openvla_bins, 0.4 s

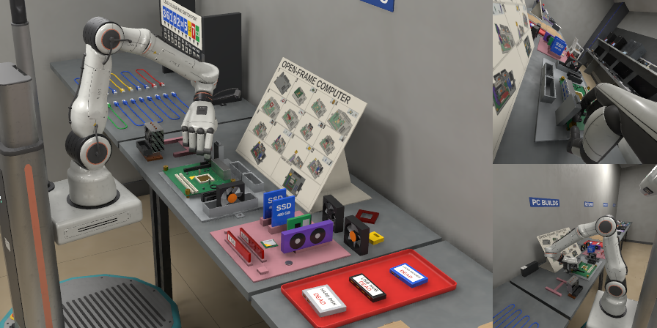R -129 -12 2540, -1 96 27, -7 26 -96, 0, tips 21 50 155, 28 79 156, 9 63 99, -14 59 88, -31 59 79. Base. Camera 1888, 0 -91 -42

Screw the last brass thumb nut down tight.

128 128 128 128 128 128 13 127 115 131 126 140 132 128 128 128 128 128 128 128 128 128 128 128 128
